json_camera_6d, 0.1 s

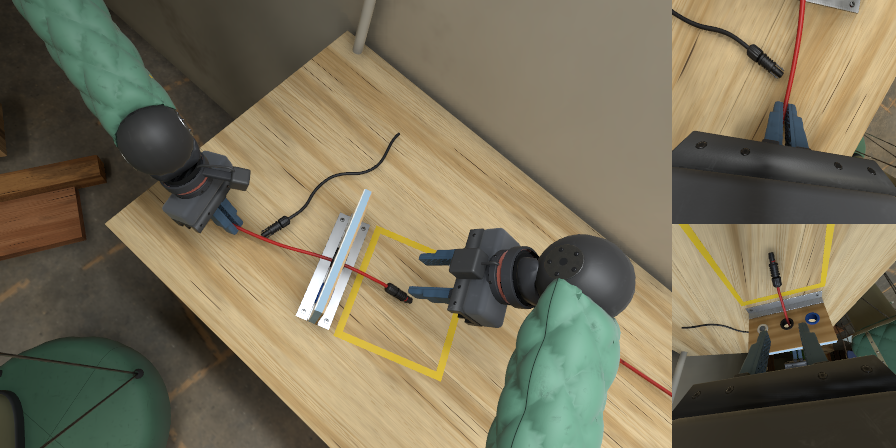R 123 72 599, -60 8 79, -36 86 -37, 40. L -172 0 713, 26 50 82, -44 82 -36, 5. Camera 717, 13 -34 -93
{"right": {"position": [0.123, 0.072, 0.599], "rotation": [0.712, 0.508, 0.485, -0.363, 0.857, -0.365], "gripper": 0.040}, "left": {"position": [-0.172, 0.000, 0.713], "rotation": [0.858, 0.271, -0.437, -0.443, 0.820, -0.362], "gripper": 0.005}}

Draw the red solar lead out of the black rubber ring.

{"right": {"position": [0.123, 0.072, 0.598], "rotation": [0.712, 0.508, 0.485, -0.363, 0.857, -0.365], "gripper": 0.040}, "left": {"position": [-0.178, -0.006, 0.709], "rotation": [0.888, 0.348, -0.301, -0.444, 0.821, -0.360], "gripper": 0.000}}
